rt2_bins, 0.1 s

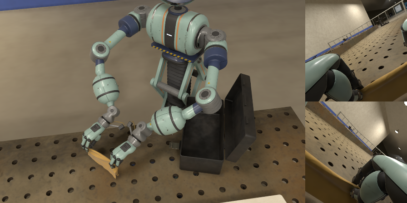R 732 -54 79, 41 -18 -89, 90 -7 42, 0, tips 18 46 122, 23 58 126, 5 53 124, -10 43 56. L 731 117 90, 40 -18 -90, -91 6 -42, 0, tips 14 -38 124, 23 -49 125, 7 -51 125, -10 -43 55. Camera 1162 731 1212, -54 -45 -71, -61 79 -4

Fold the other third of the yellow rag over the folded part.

0 128 128 128 128 128 128 255 128 128 128 128 128 128 128 128 128 128 128 128 128 128 128 128 128 128 255 128 128 128 128 128 128 128 128 128 128 128 128
